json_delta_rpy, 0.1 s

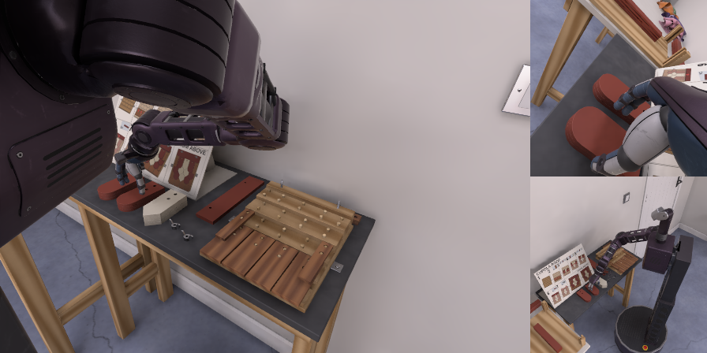R 430 139 59, 0 0 -100, 44 90 0, 61, tips 13 2 104, 19 75 106, 5 76 105, -8 34 56, -18 34 49. Base. Camera -153 -272 475, 86 11 -50, 16 -98 6

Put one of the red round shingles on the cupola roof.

{}
